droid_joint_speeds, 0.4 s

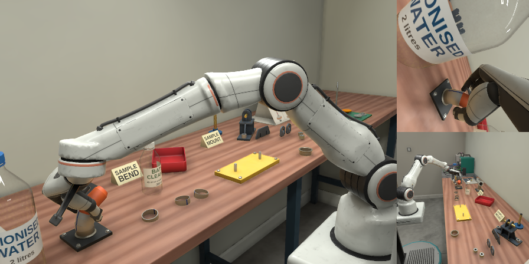R joints -56 40 71 -78 77 33, 604 466 71, 21 -51 -83, 96 26 8, 32, tips 21 29 176, 21 104 178, 9 62 96, -14 59 83, -31 58 75. Torso joints 506. Base. Camera -172 864 525, 65 -70 -29, -74 -67 -4

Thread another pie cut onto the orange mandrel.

[0.02, -0.23, 0.22, -0.06, -0.03, 0.01, 0.76, 0.000, 0.000, 0.000, 0.000, 0.000, 0.000, -0.002, 0.000, 0.010, 0.000, -0.004, 0.008, 0.000, -0.001, 0.012, 0.000, 0.000, 0.000, 0.000]
